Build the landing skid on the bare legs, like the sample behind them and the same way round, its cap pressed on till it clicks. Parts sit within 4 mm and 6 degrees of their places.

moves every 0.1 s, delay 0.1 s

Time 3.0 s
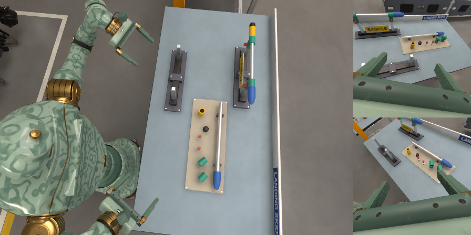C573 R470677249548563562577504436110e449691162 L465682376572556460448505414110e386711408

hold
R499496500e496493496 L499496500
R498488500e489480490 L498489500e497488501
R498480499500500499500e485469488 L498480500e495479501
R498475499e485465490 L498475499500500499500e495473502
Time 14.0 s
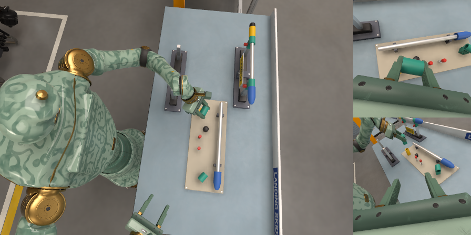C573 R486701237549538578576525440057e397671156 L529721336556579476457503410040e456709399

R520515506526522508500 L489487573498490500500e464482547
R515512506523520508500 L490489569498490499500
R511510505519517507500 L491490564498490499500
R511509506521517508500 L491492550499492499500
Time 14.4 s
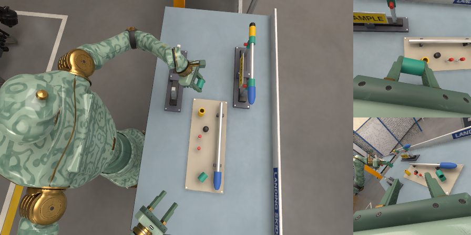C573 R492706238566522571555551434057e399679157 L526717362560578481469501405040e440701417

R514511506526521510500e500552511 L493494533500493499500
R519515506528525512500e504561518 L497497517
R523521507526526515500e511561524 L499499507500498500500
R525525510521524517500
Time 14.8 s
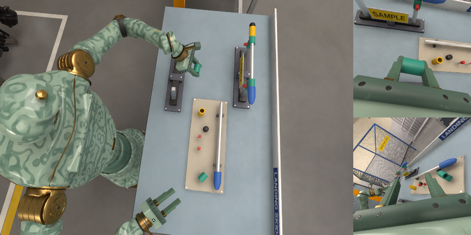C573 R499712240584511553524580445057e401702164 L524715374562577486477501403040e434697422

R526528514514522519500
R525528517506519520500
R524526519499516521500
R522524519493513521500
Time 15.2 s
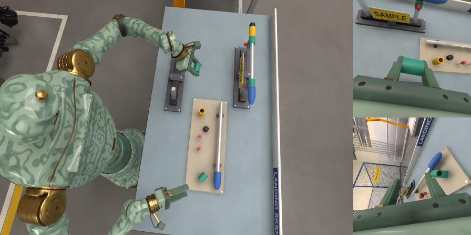C573 R510725246591529528485589456057e416718177 L524715375562577486477500403040e434697422

R520523518488510521500
R517523516484508521500
R515522514480507522500
R512521512477506522500
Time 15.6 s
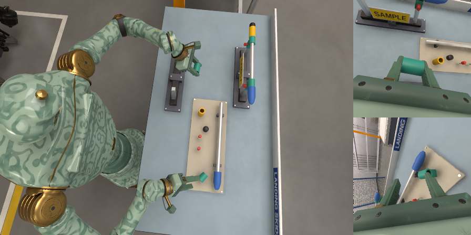C573 R520736254578563504450565443057e436723195 L524715374562578486477501403040e434697422

R510519511474506522500
R508515510472505520500
R505510509471503519500
R503505506475502515500
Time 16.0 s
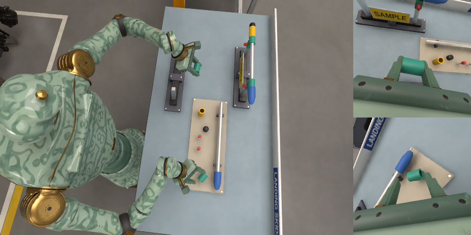C573 R523743258558577475434528430057e451722219 L524715375562578486477500403040e434697422

R501502504480501511500
R500500502488501506500
R499499501495501502500
hold
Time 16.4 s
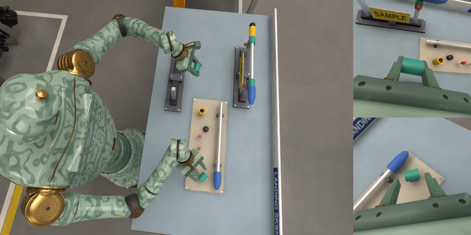C573 R524744260547576455431500428057e454720229 L524715375562577486477500403040e434697422

R499500499500500500500
R500500499
R502504498
R504509496
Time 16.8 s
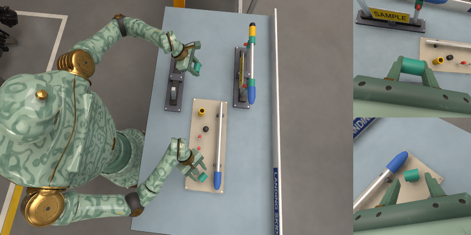C573 R524744259547576455431500428057e454720229 L524715375562577486477500403040e434697422

R508517493
R512525490501500501500
R512525489
R509519491
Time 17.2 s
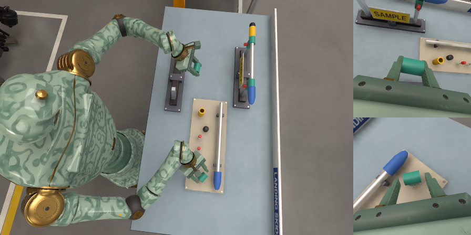C573 R528752256546577455430499428057e456718226 L524715375562577486477500403040e434697422

R505511495
hold
hold
hold
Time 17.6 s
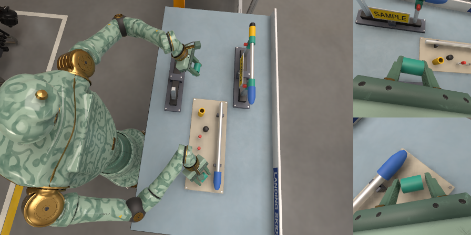C573 R530756254546577455431500428057e456718225 L524715375562577486477500403040e434697422

hold
R499500500500500500460
R499500500500500500460
R500500500500500500460
R500499500500500500490
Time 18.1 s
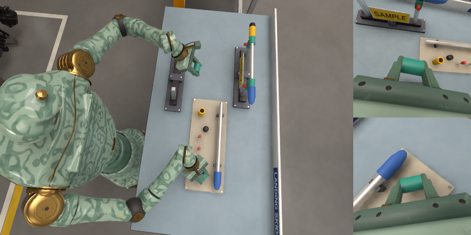C573 R530757254546577455431500428040e456718225 L524715375562577486477500403040e434697422

R500499500500500500490
R499496500500500500490
R499491500
R499485500
R498478503501497501500
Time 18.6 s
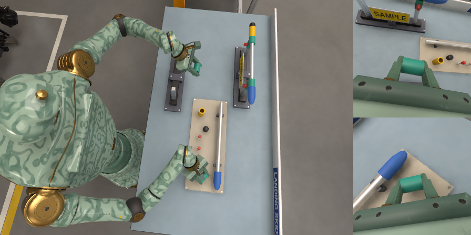C573 R530753254546577455431499428040e456717225 L524715375562577486477500403040e434697422

R492469514505490505500
R485461525509482509500
R481459534511478511500
R479460540511478510500
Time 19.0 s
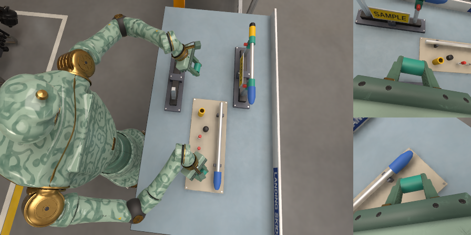C573 R524738264545586475449502414040e457716225 L524715374562577486477500403040e434697422

R479463547508481506500e509492519
R480466554504485501500e517479516
R482470558500490496500e524463515
R483474559497494493500e526451518
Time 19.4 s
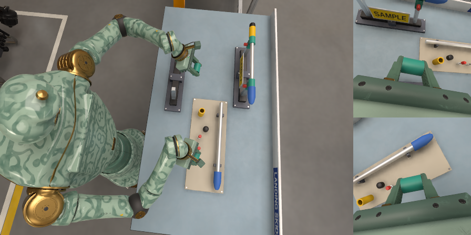C573 R517724285547588490469506405040e463708231 L524715375562577486477500403040e434697422

R484478559495496491500e523446529
R485481558494497490500e515454540
R487485554494497491500e507463545
R489491546495497492500e500476541
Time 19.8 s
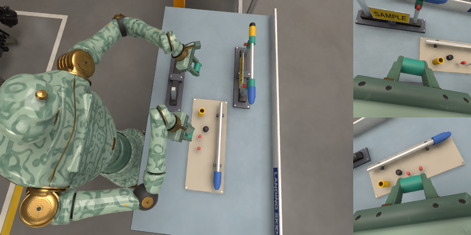C573 R511717306558580486473502404040e470689247 L524715375562578486477500403040e434697422

R494496529497497495500
R497500514
hold
R499500500500499499500 L500499499
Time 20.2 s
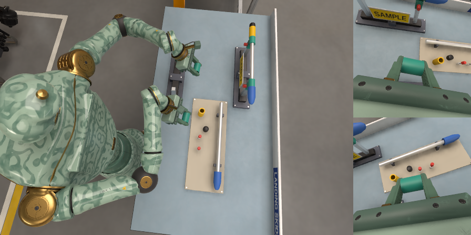C573 R509716317563576485477500403040e469686254 L524715375562577486477500403040e435697422

hold
hold
B500501500
B498505503
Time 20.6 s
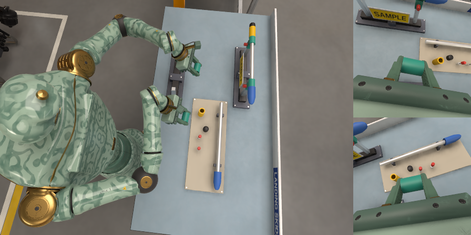C573 R509716317564576485477500403040e469686254 L524715375562577486477500403040e435697422

B495513508
B492521514
B489528518
B487533520
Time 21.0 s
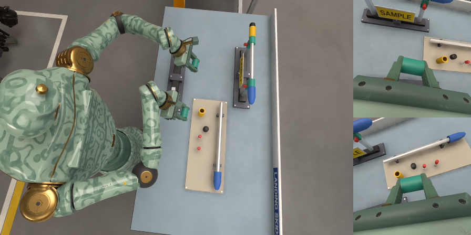C573 R507716327564576487480500402040e468686265 L520715385562578488480501402040e427697432

B487535521
B487534521
B488530520
B490525516
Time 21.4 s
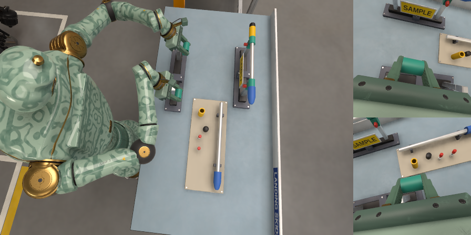C573 R499716352565576491487500401040e466686285 L508715411563577492487500401040e415697449

L499499498500500500500 B494518511
B497509505
hold
hold
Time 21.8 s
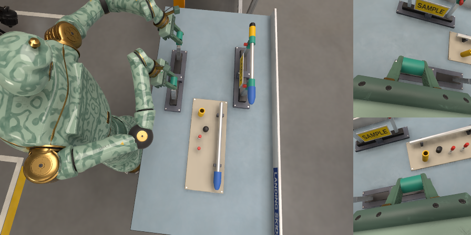C573 R496716359565576492489499401040e464686291 L504715418563577493488500401040e410697455

hold
hold
hold
hold
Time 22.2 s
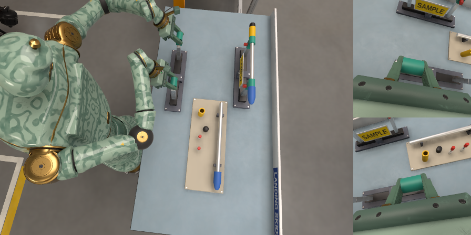C573 R496716359565576493489500401040e464686291 L504715418563577493488500401040e410697455

hold
R499501500 L499501499
R498503500 L498503499
R498505499 L498505499499500499500
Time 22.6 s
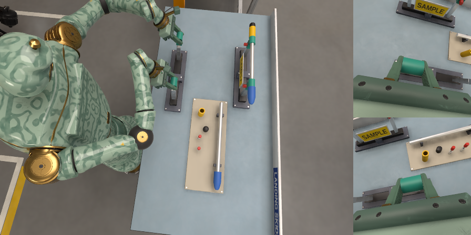C573 R496716359565576493489500401040e464687291 L504715417563578493488500401040e410697454

R499505499501500500500 L499504499
R499505500 L499505498
R499505500 L499505498
R499505500 L499505499
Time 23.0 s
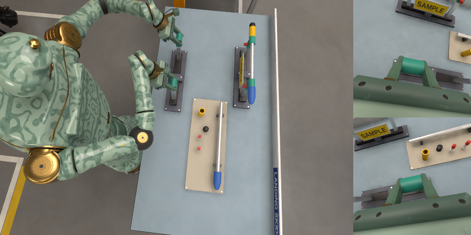C573 R496718358565576493489501401040e464688290 L504717417563577492489499401040e408698454

R499505499 L499504500
R499505499 L499505500
R499505500 L499505499
R499505500 L499505499
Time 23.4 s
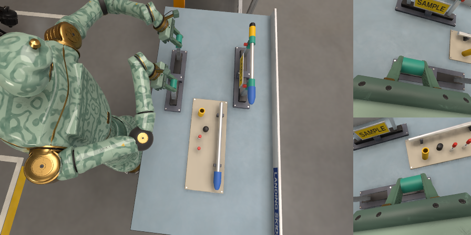C573 R496721358565576493489501401040e464689290 L504720417563577492489499401040e408699454

R499504500 L499504500
R500504500 L499504500
R500505499 L499505499
R500505499 L500507498
